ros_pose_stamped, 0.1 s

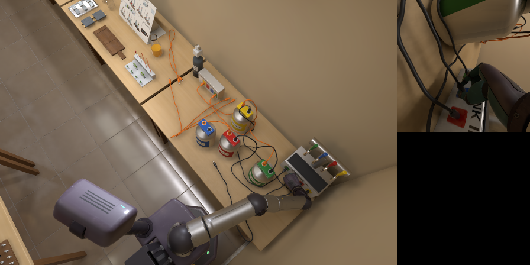R 752 -144 836, 59 0 -81, 0 100 0, 3, tips 14 35 124, 17 60 126, 7 45 62, -10 43 56, -22 42 51. Base. Camera 152 -20 2332, 22 29 -93, 78 -63 -1
pose: {position: {x: 0.7520, y: -0.1444, z: 0.8359}, orientation: {x: 0.000, y: 0.951, z: -0.001, w: 0.308}}
gripper: {position: 0.0027}
thumb: {thumb_x: 0.0144, thumb_y: 0.0347, thumb_z: 0.1240}
index: {index_x: 0.0169, index_y: 0.0599, index_z: 0.1262}
middle: {middle_x: 0.0069, middle_y: 0.0450, middle_z: 0.0619}
ring: {ring_x: -0.0100, ring_y: 0.0432, ring_z: 0.0556}
little: {little_x: -0.0222, little_y: 0.0423, little_z: 0.0508}
base: {forward: 0.0000, left: 0.0000, turn_left: 0.000}

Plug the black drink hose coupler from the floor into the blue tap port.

pose: {position: {x: 0.7598, y: -0.1445, z: 0.8370}, orientation: {x: 0.001, y: 0.951, z: -0.001, w: 0.309}}
gripper: {position: 0.0000}
thumb: {thumb_x: 0.0171, thumb_y: 0.0490, thumb_z: 0.1191}
index: {index_x: 0.0185, index_y: 0.0444, index_z: 0.1208}
middle: {middle_x: 0.0069, middle_y: 0.0450, middle_z: 0.0618}
